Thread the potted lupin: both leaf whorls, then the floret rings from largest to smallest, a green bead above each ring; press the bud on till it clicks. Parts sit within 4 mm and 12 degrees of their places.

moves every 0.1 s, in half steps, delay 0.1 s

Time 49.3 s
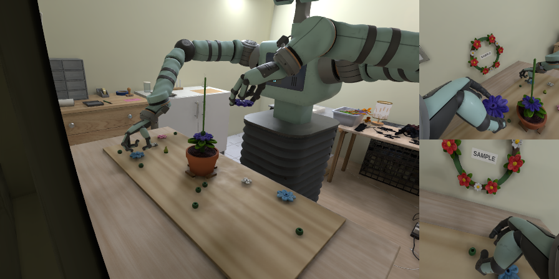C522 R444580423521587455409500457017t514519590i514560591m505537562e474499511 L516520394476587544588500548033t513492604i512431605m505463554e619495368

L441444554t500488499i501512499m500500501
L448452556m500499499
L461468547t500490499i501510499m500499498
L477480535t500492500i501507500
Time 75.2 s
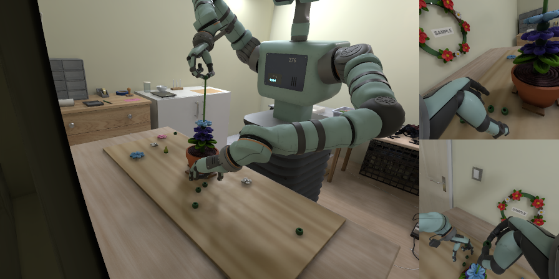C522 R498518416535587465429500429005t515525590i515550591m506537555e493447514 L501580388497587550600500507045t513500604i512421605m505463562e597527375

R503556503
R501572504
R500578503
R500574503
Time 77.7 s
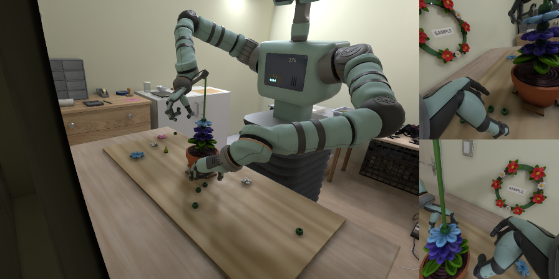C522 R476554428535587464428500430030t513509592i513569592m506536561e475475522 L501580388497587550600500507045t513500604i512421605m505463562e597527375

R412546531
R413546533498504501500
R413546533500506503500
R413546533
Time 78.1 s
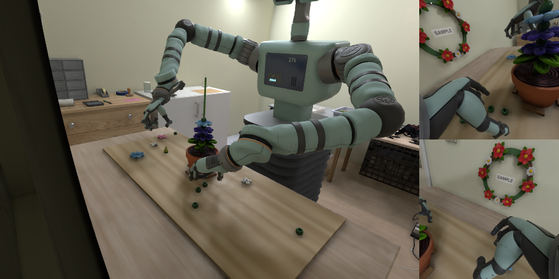C522 R453566436534587463426500433032t513508592i513570592m506536562e473483523 L501580388497587550600500507045t513500604i512421605m505463562e597527375

R418542529500504500500
R425538525500506500500
R444528520
R465518514
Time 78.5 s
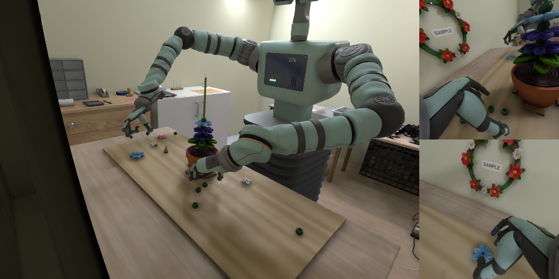C522 R437575441533586462424501435032t513508592i513570592m506536562e473489518 L501580388497587550600500507045t513500604i512421605m505463562e597527375

R484506508
hold
hold
hold
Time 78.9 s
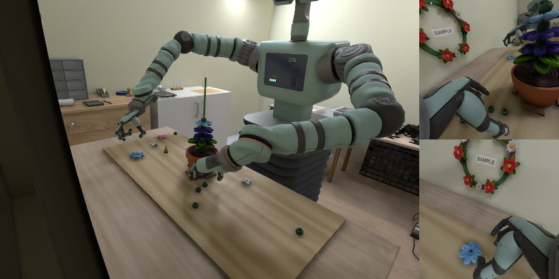C522 R434577442533587462424500435032t513508592i513570592m506536562e473491517 L501580388497587550600500507045t513500604i512421605m505463562e597527375

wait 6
R503498500
hold
hold
hold
Ri500501502
Rt500497505i499505507
Rt501491510i499512511
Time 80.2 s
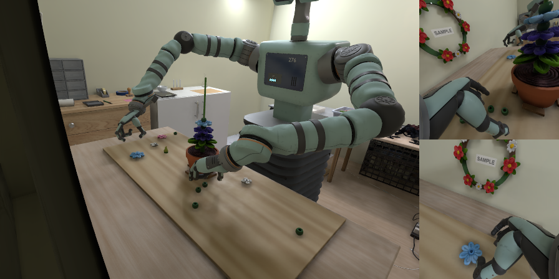C522 R435577441533587462424500435036t513507595i512574597m506536562e473491517 L501580388497587550600500507045t513500604i512421605m505463562e597527375

Rt500485511i500515510
Rt500485506i501512505
Rt500491502i501504501
Rt500496500i501502500
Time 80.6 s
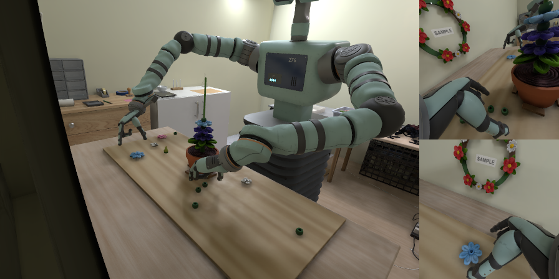C522 R435577441533587462424500435059t513490604i513588604m506536562e473491517 L501580388497587550600500507045t513500604i512421605m505463562e597527375

Rt499498500
hold
Rt500499500
R506500501t500509501i499490501
R509510495t500511501
R512520490i500492501
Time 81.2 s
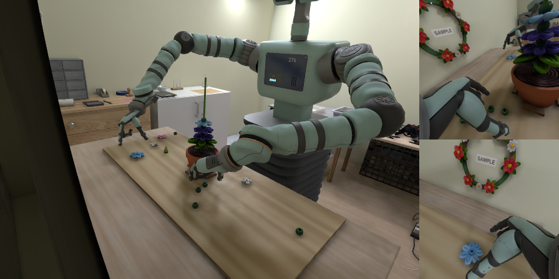C522 R435578441533587462424500435051t512495604i512581605m506536562e473492517 L501580388497587550600500507045t513500604i512421605m505463562e597527375

R516528484t500501501i500497501
R519530485t500503501i500492501m500500499
R514524489t500497498i500498500m500500501
R509518495t500500499
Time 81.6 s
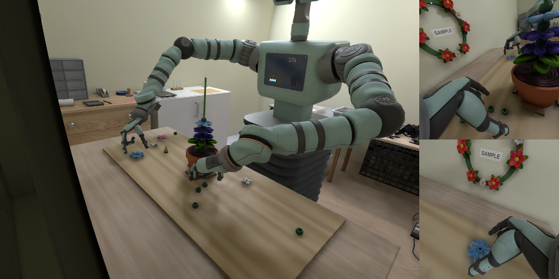C522 R438584438533587462424500435043t512500606i512575606m506536562e473498515 L501580388497587550600500507045t513500604i512421605m505463562e597527375

R507516496t500500499
R506510498t500499500i501500500
Rt500504501i500495501m500500499
R504500502t500501500i500501500m500501500
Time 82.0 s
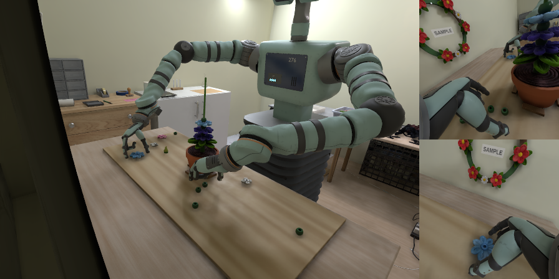C522 R439587437533587462424500435044t513499605i513576606m506536563e473501514 L501580388497587550600500507045t513500604i512421605m505463562e597527375

Rt500504500i500497500m500500499
R503496503t500507500i500494500m500500498
Rt500509500i500490500m500500497
Rt500498500i500504500m500500501
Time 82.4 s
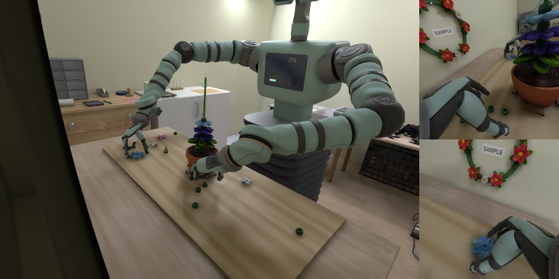C522 R439587437533587462424500435034t513506605i513570606m506536561e473501514 L501580388497587550600500507045t513500604i512421605m505463562e597527375

Rt500495499
Rt500494499i500509499
Ri500504499
Ri500501500
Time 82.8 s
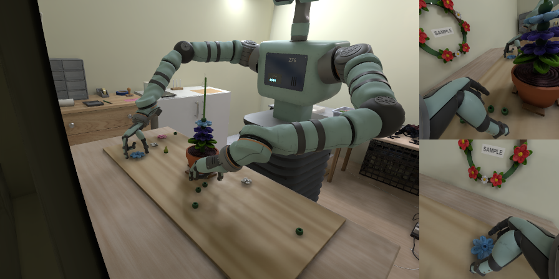C522 R439587437533587462424500435043t513501604i513578605m506536563e473501514 L501580388497587550600500507045t513500604i512421605m505463562e597527375

Rt500505500i500495500
Rt500511500i500489500
Rt500512500i500488500
Rt500503500i500498500
Rt500506500i500495500m500500498
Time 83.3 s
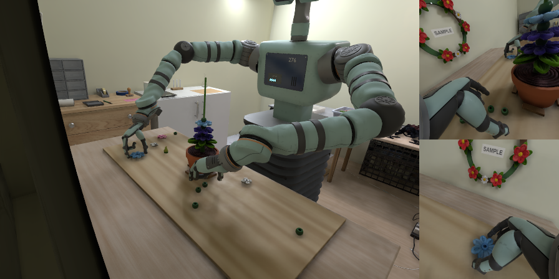C522 R439587437533587462424500435031t513509604i513569605m506536563e473501514 L501580388497587550600500507045t513500604i512421605m505463562e597527375

Rt501510499i501491499m500500497
Ri501490499
Rt501511499i501488499m500500497
Rt500512499i501488499m500500497
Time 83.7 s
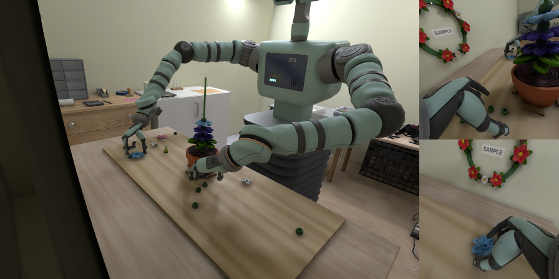C522 R439587437533587462424500435028t513511604i513567605m506536559e473501514 L501580388497587550600500507045t513500604i512421605m505463562e597527375

hold
Rm500500497
hold
R503490503
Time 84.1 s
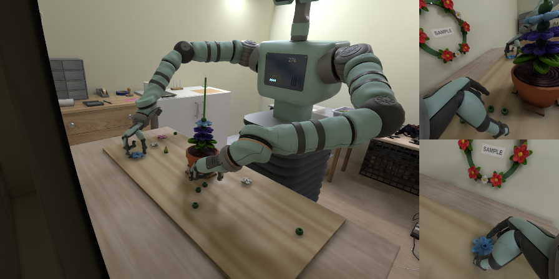C522 R439587437533587462424500435026t513512605i513566605m506536556e473501514 L501580388497587550600500507045t513500604i512421605m505463562e597527375

R503474503m500500498
R507452502497502505500
R517428502492500512500
R531414503487498516500m500501498
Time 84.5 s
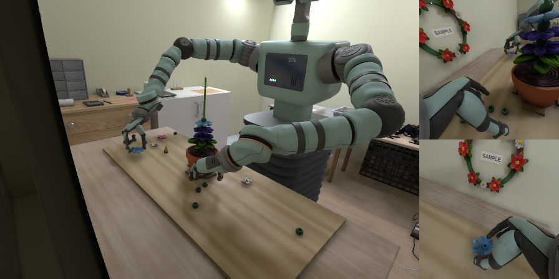C522 R440578436528587460424495436026t513513605i513566605m506537554e471495521 L501580388497587550600500507045t513500604i512421605m505463562e597527375

R547408500486498517500e488500590
R557404497487498516500e494502572
R562408493490496513500e499492550
R563412492492496509500e503476532
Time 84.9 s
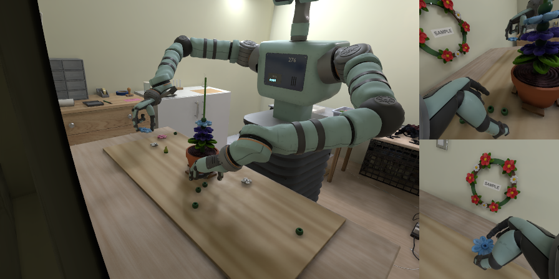C522 R452556435518586452426479436026t513513605i513565605m506537553e470494538 L501580388497587550600500507045t513500604i512421605m505463562e597527375

R563412492495496507500e504462515
R563412492497496503500e507448505
R563412492500496500500
R563412492503496495500
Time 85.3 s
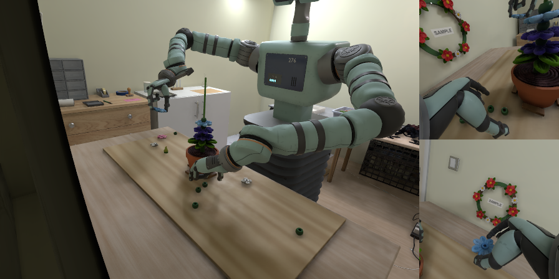C522 R464539434516585451428476435026t513513605i513565605m506537553e471484541 L501580388497587550600500507045t513500604i512421605m505463562e597527375

R564410489508496491500
R562414488508496488500
R564416484511496485500
R565422478514496483500
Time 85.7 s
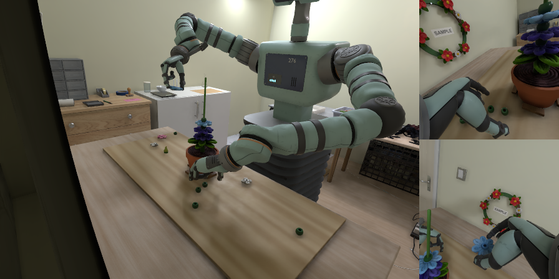C522 R477521431525587457428487432026t513513605i513565605m506538553e476468538 L501580388497587550600500507045t513500604i512421605m505463562e597527375

R566430469513496481500
R559448467510496484500
R542468473506498492500
R524486483
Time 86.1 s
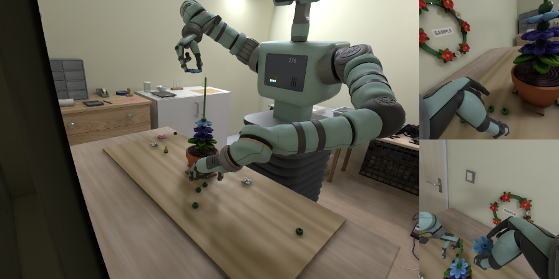C522 R490509424535587465429500429026t513513605i513565605m506538553e481460530 L501580388497587550600500507045t513500604i512421605m505463562e597527375

R511494494
hold
hold
hold
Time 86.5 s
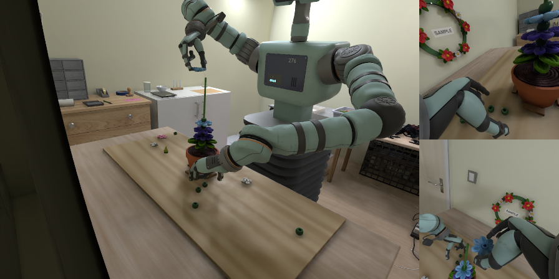C522 R491509423535587465429500429026t513513605i513565605m506538553e481459528 L501580388497587550600500507045t513500604i512421605m505463562e597527375

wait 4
Lt500502500i500497500
Lt500506500i500493500
Lt500509499i501491499
Lt500508499i501493499
hold
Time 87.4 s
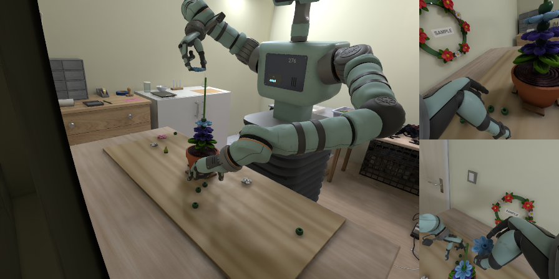C522 R491509423535587465429500429026t513513605i513565605m506538553e481460528 L501580388497587550600500507060t512510603i513413604m505463562e597527375

hold
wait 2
R509498495 L501498504t500496501i499505501
R515500487e505494481 L502502506t500492500i499510496
R520500484 L501506507t500489496i500512492
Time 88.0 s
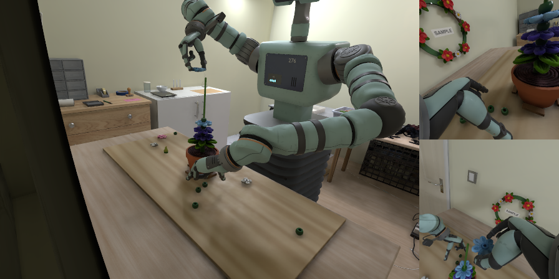C522 R492509422535587465429500429026t513513605i513565605m506538553e481459527 L501580389497587550600500507054t513507604i512418606m505463562e597527375

R523500481 L500508510t500487489i500509489
R522502482 L500512513t500488487i501509488
R519502485 L501514514t501489490i501510493
R514500491 L501514514t501489494i501510496
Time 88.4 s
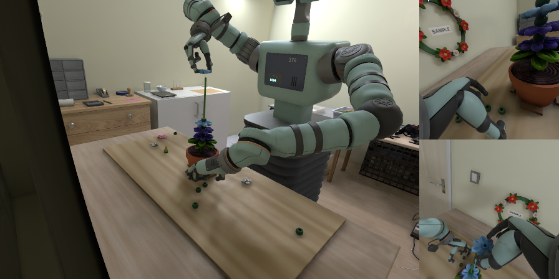C522 R497510417535587465429500429026t513513605i513565605m506538553e483458521 L501583391497587550600500507031t513491593i513433592m505463562e597529376

R509500495 L499514514t501489498
R504502499 L500510513t500495499i500505500
R503506503 L500508510t500498500i500504500
R501510504 L501506507
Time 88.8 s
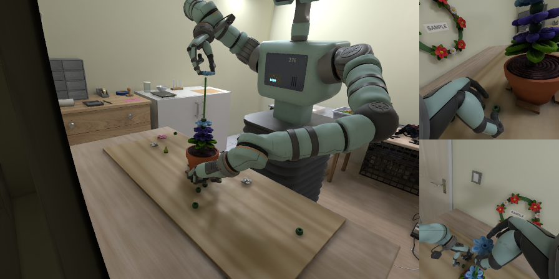C522 R498511416535587465429500429026t513513605i513565605m506538553e483459520 L501586393497587550600500507018t514482590i514440591m505463562e596531377

R500516503 L501506507
R501530502 L502506506t500498500
R503546503 L501506504t500499500i500502500
R503566503 L501506504i500499500
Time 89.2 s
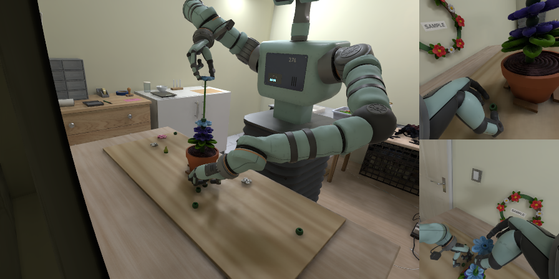C522 R498517416535587465429500429026t513513605i513565605m506538553e481462519 L501588394497587550600500507017t514482591i514442591m505463562e596532378

R500582503 L499504506i500501500
R500578503 L499504506t500499500i500499500
R503564503 L501502504
R503544503 L503500503
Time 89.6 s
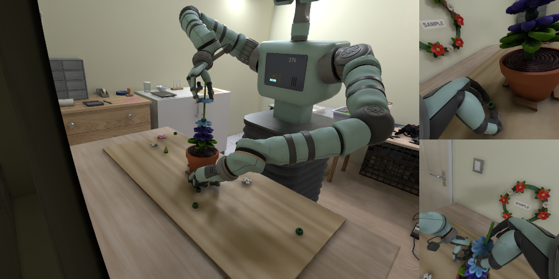C522 R498535416535587465429500429026t513513605i513565605m506538553e478471515 L500590394496587550600500507016t514481591i514442591m505463562e596533378

R503528503
R501520502 L501500502500500500500
R500516503
R500508503
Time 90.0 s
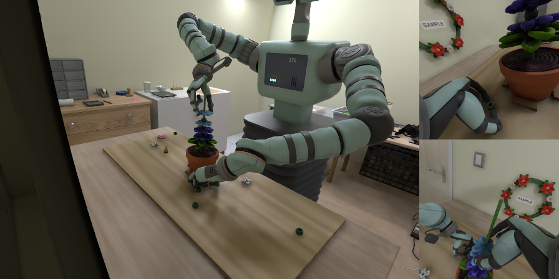C522 R498541417535587465429500429025t513513605i513565605m506538553e477476514 L500590394496587550600500507015t514480591i514441591m505463562e596533378

L503500503
R501498502
hold
Rt501509499i500492499
